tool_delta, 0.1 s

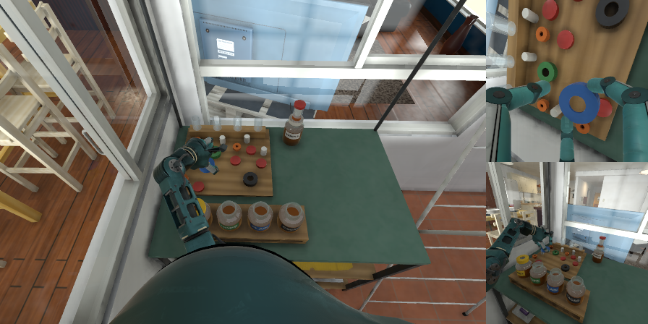R -126 682 489, 18 88 45, -34 48 -81, 60, tips 0 -34 150, 34 20 152, -36 21 152. Base. Head -8 55. Camera 819, 0 82 57, 100 0 0

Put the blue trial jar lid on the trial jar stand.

R540510465501506509485t500500500i491495498m510494498 B500500500 E501500
